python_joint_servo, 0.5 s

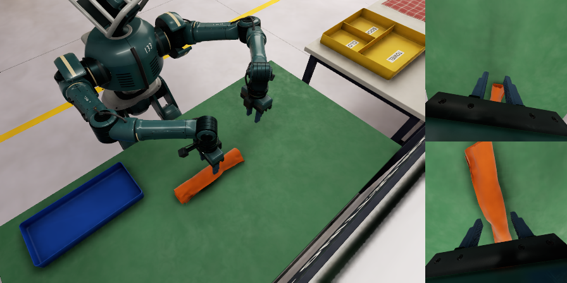R joints 97 2 -93 54 -83 91 -38, 561 4 941, 0 0 -100, -100 1 0, 62. L joints 104 42 -92 82 -81 98 -49, 526 242 998, 0 1 -100, 100 0 0, 34. Torso joints 330. Base. Camera 944 -257 1755, -46 33 -82, 61 79 -2
right.servo_j([1.684, 0.033, -1.624, 0.935, -1.449, 1.595, -0.658])
right.gripper.move(0.062)
left.servo_j([1.808, 0.725, -1.612, 1.432, -1.418, 1.716, -0.861])
left.gripper.move(0.034)
torso.move(0.330)
base.move(0.000, 0.000, 0.000)

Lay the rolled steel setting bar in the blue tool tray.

right.servo_j([1.636, 0.038, -1.646, 0.945, -1.474, 1.546, -0.656])
left.servo_j([1.808, 0.724, -1.613, 1.431, -1.418, 1.716, -0.862])
